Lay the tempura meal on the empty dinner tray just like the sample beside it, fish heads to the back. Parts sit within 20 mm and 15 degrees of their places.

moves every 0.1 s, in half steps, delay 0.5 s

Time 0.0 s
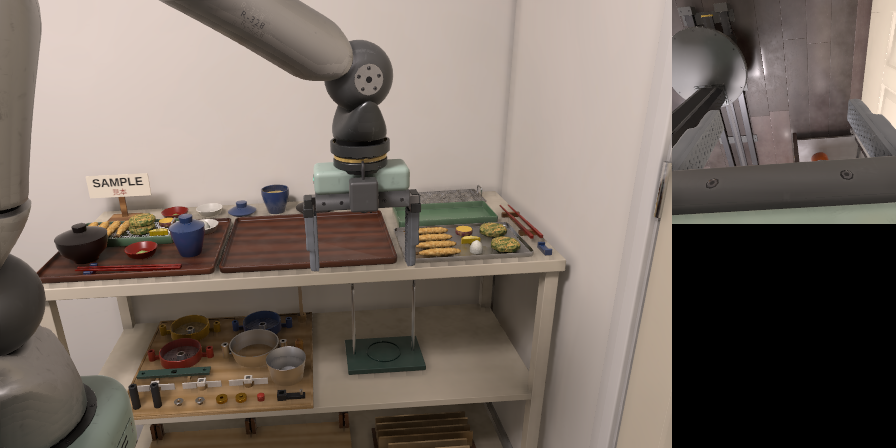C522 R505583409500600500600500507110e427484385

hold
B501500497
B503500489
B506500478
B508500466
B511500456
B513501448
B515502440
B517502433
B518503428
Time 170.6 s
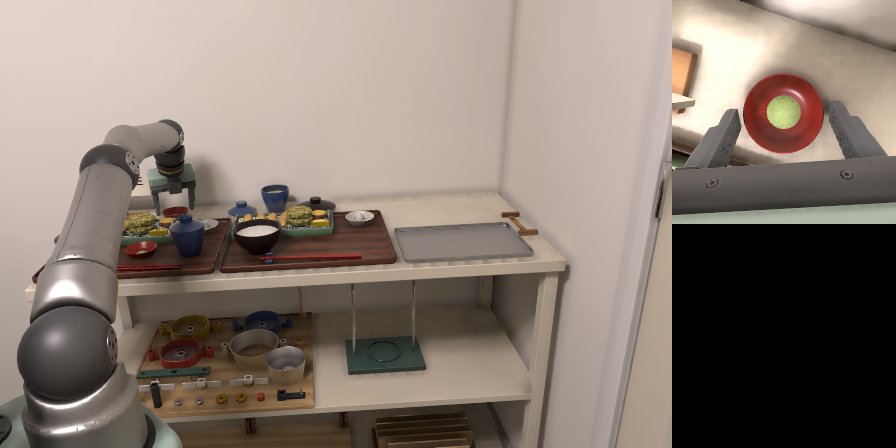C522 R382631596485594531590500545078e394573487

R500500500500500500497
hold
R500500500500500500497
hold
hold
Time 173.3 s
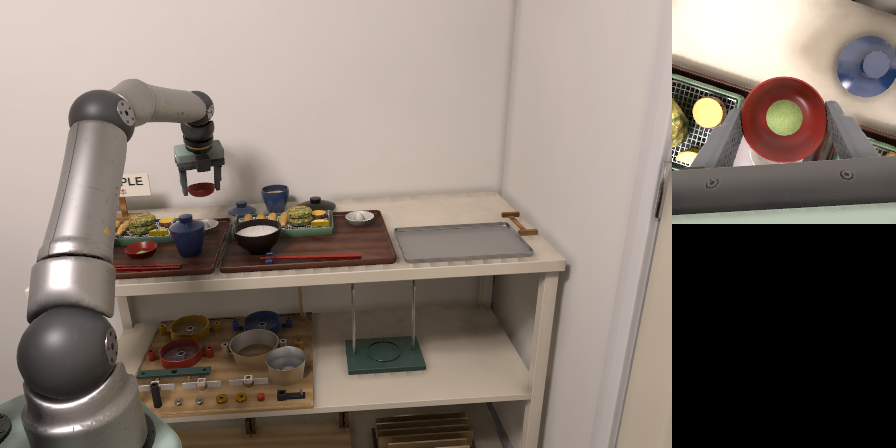C522 R411611577485594531589500545070e403543471

R594500447
R592500449
R592500449
R592500447
R588504449e533496486
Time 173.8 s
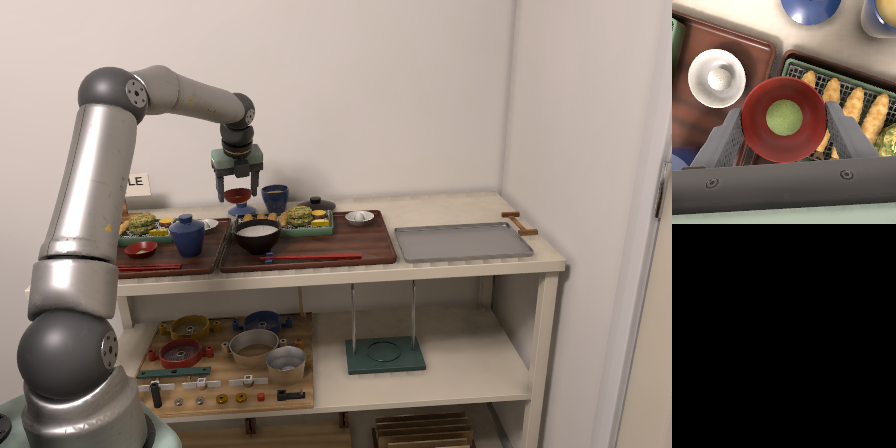C522 R438611562485594531590500545070e413535463

R582512454e531500492
R573526461e530504498
R561540467
R540550477
R525554486
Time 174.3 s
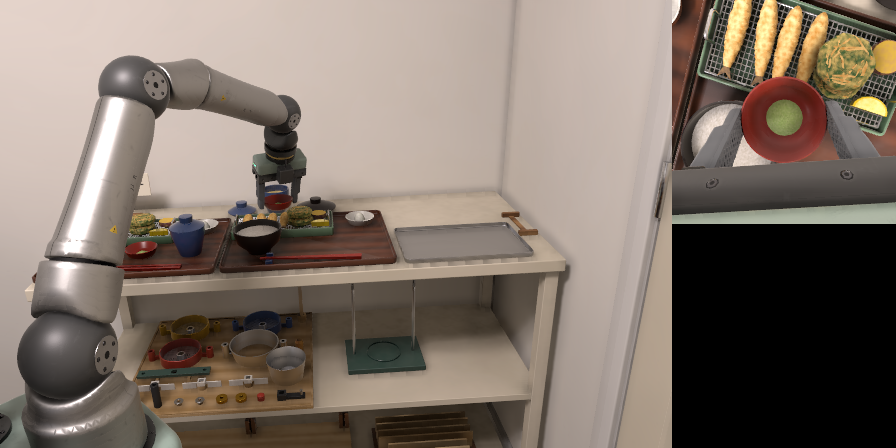C522 R461611549485594531589500545070e422532458

R511556493
R506550496
R502534500
R500520500500502500500
R500508500
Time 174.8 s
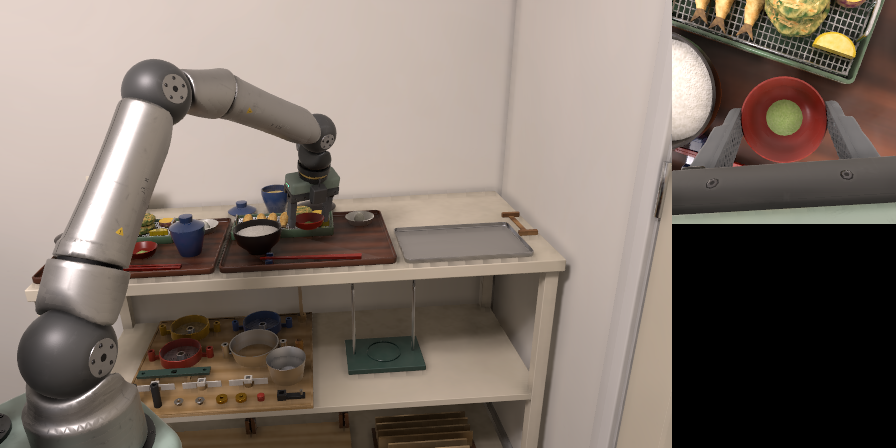C522 R477621540485594531589500545070e430534458

R500504500500500500506
hold
hold
hold
R500478500
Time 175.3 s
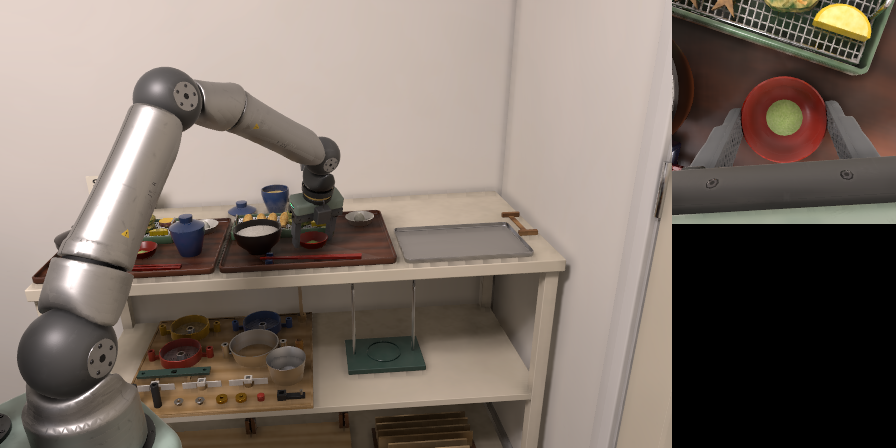C522 R478631540485594531590500544070e433537460

R498454504
R493430515502504500500
R486422531502506500508e478490494
R472432554506510502500e475500508
R462452575508514503500
R459474587508516503500
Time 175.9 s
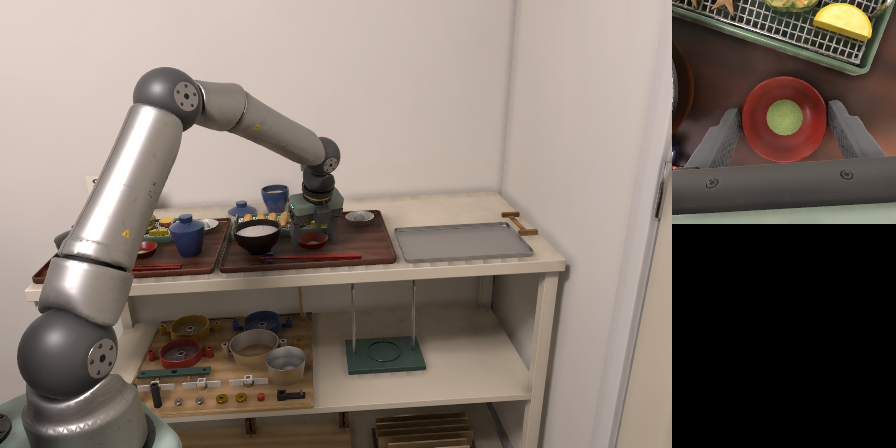C522 R478628540485594531590500544076e433536459

R457486591510518503500
R455492591510518503500
R455490591510518503500
R457490593510518501500
R457492591510518501500
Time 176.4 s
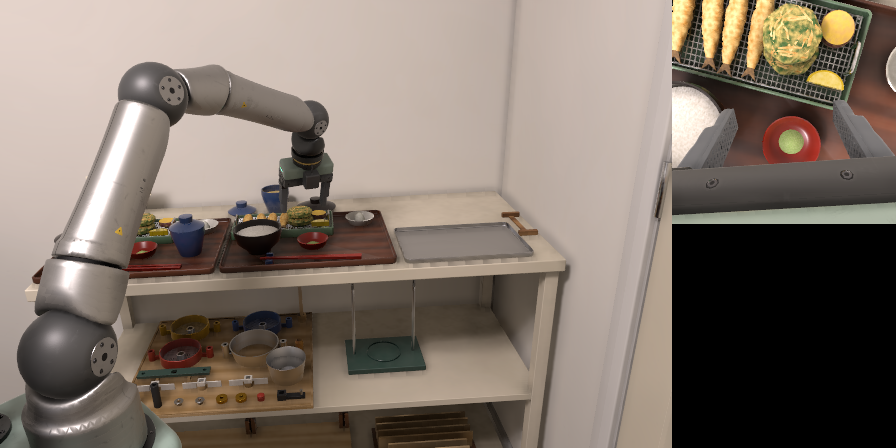C522 R472612551486592536593499537084e428536460

R457492589512518503500
R459492585510516503500
R467494566508512503500
R479496544506508500500
R492496521504504500500
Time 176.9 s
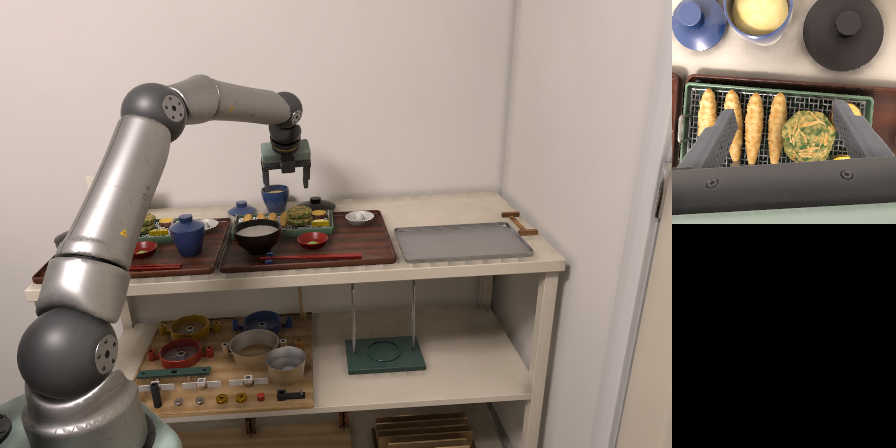C522 R460609577491589545598499520084e423545471

hold
R500500500
hold
R500502500
R502514504
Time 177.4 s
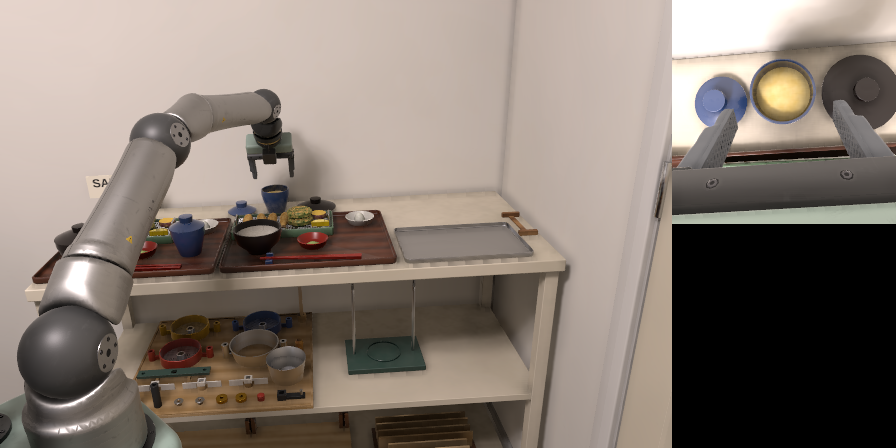C522 R451607596496585552600500507084e421558481

R501530512
R501544518
R500550522
R500550524
R498544522
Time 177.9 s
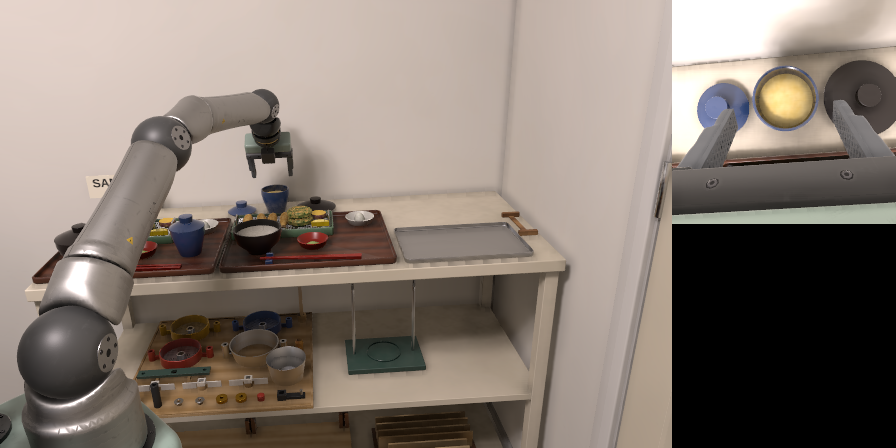C522 R450607597496585553600500507084e421560482

R499530514
R499518508500500500495
R500508506
R500504504
hold
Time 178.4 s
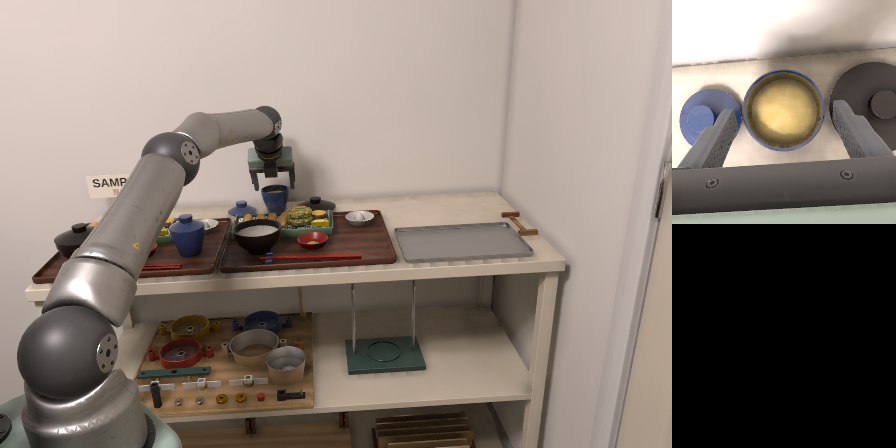C522 R450620603496585553600500507084e423570487

R500500500
R500500500500500500495
hold
R500500500500500500495
hold
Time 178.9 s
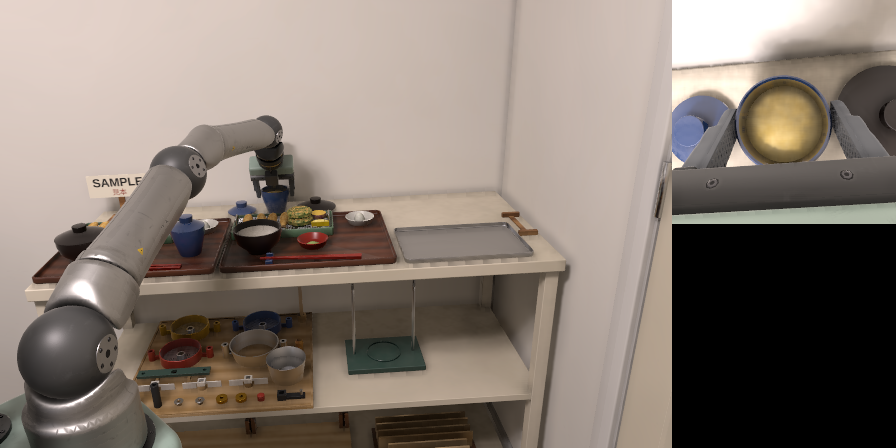C522 R450624605496585553600500507079e424574488

R500498500
R500494500
R500486500
R500474500
R500468500
R500476500
hold
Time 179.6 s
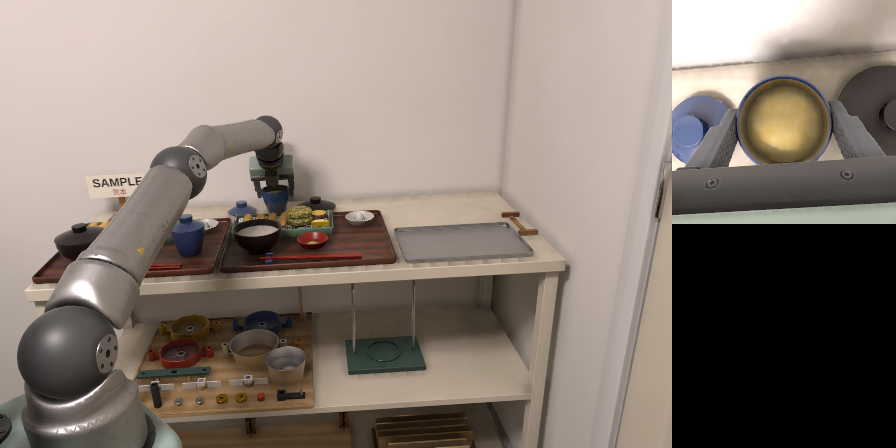C522 R450624605496585553600500507076e424574488

hold
hold
R500476494
R503454486
R521446463e484438475
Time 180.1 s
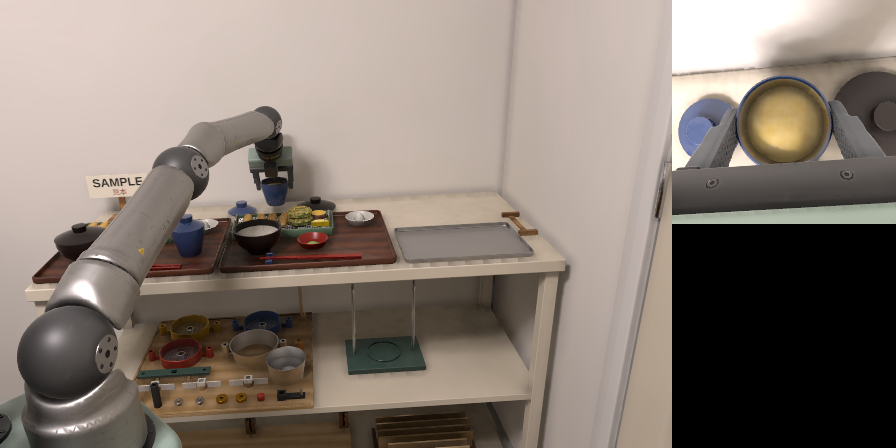C522 R450618605496585553600500507076e425574488

R542456443e483416461
R557470430e498416452
R568490425
R572498423
R570498423
R570500423
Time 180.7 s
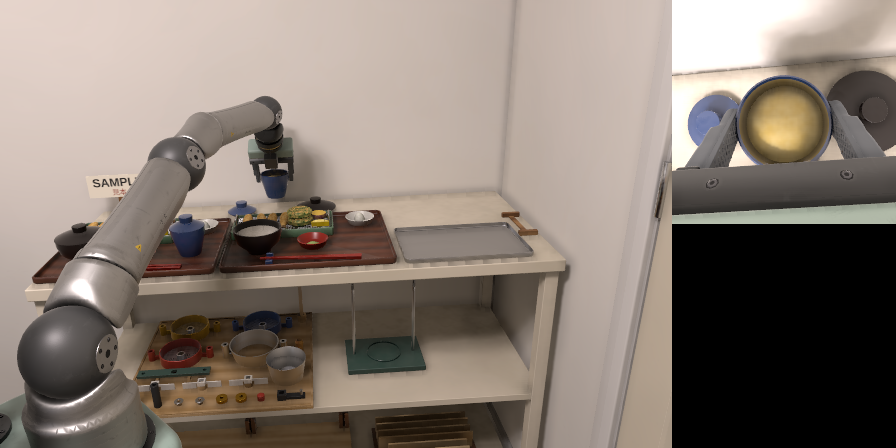C522 R452611601496585553600500507076e424567485

R572500423
R572498423e523468464
R570498423e523472466
R570498423e527478464
R572500423e531482466
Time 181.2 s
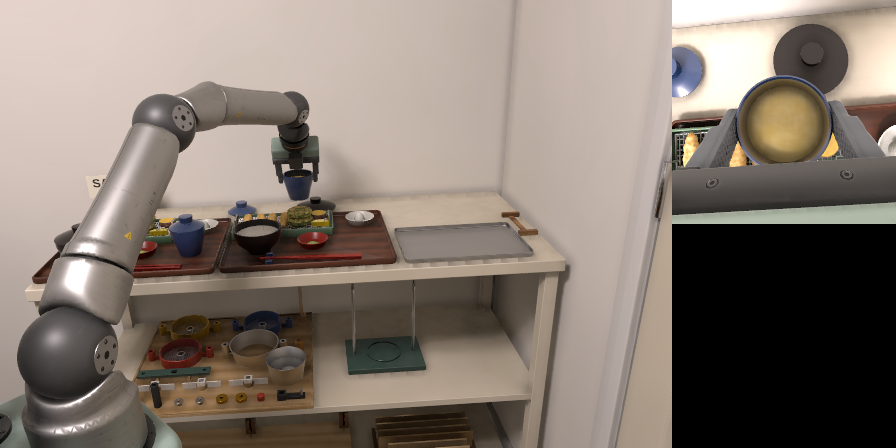C522 R470607581496585553600500507076e427547472

R568506429
R561514434
R548530450
R533544464
R517554481
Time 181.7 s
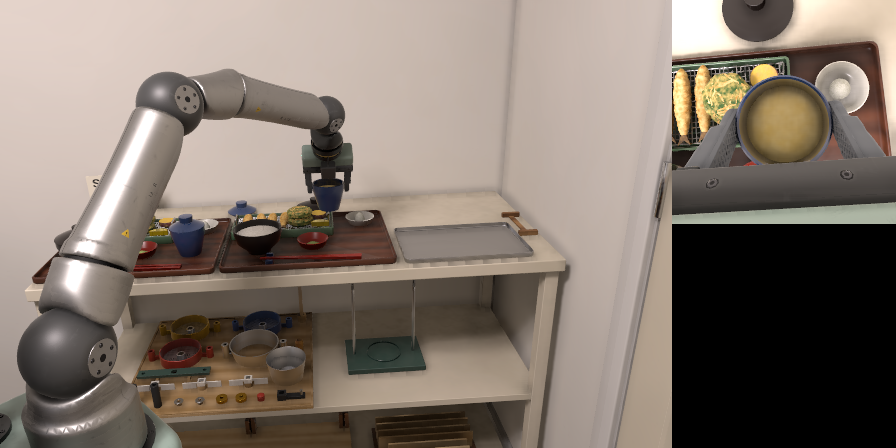C522 R492607557496585553600500507076e436538459

R507550492
R502534498
R500518498
R500506500
R500504500500500500510
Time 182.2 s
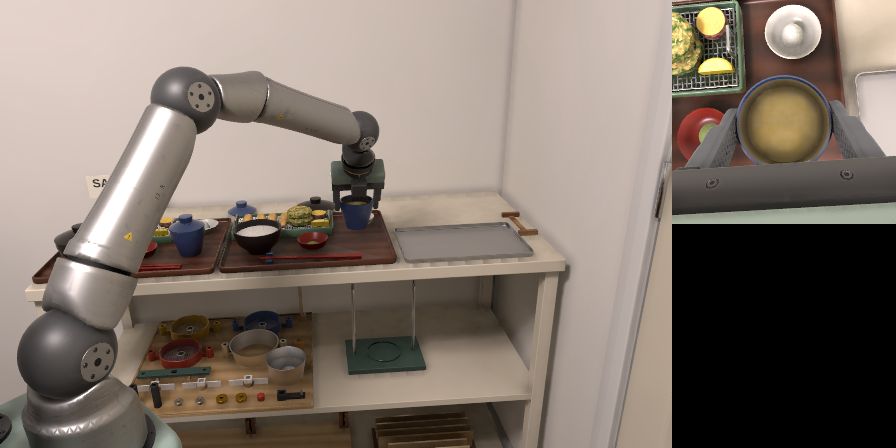C522 R505614544496585553600500507076e442537456

R500502500500500500504
hold
hold
hold
hold
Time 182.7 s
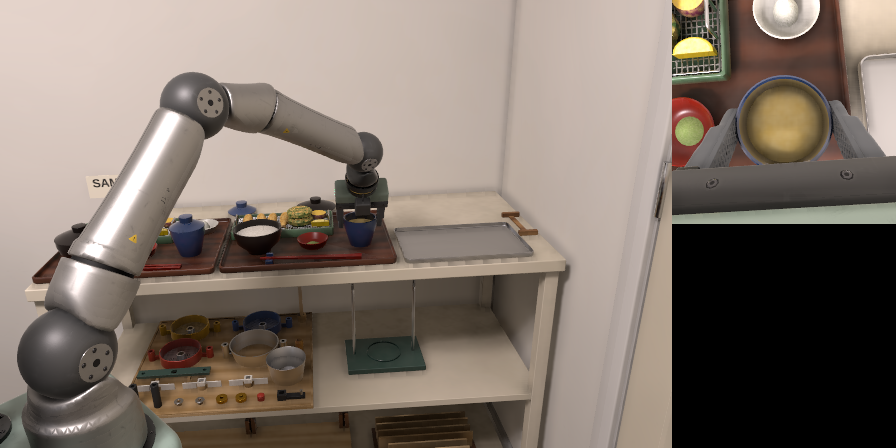C522 R506622543496585553600500507076e444539457

hold
R500474500
R496448502
R479430512e470482496
R460432527498500500500
R434456545496500500500
R420488554496500500463
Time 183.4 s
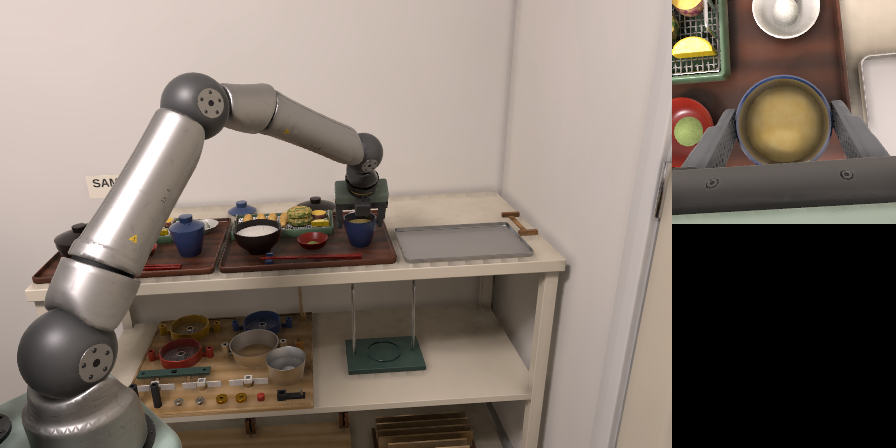C522 R506622543496585553600500507080e444539457

R411504561496500500500
R411506559496500500500
R411508559494500500500
R411506561e453518533
R411504561496500500500
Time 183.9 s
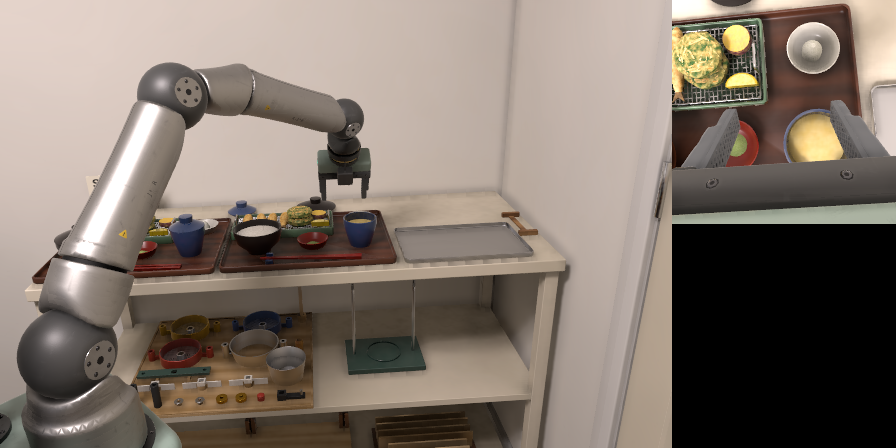C522 R492607552496586551600500507072e434535458

R411506559496500500500
R411506559496500500500
R411506559496500500500
R411506559496500500500
R411506559496500500500
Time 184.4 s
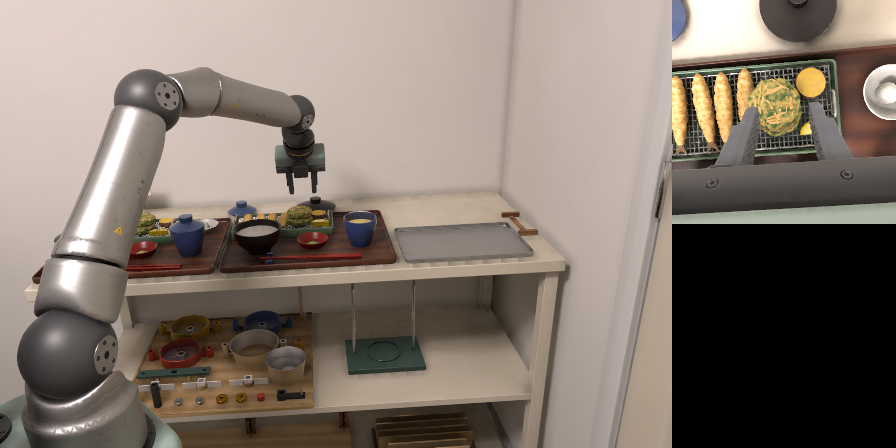C522 R470609567497588548600500507043e425538464

R413506560496500500500
R417506556496500500500
R435504543
R454502531498500500500
R479500516
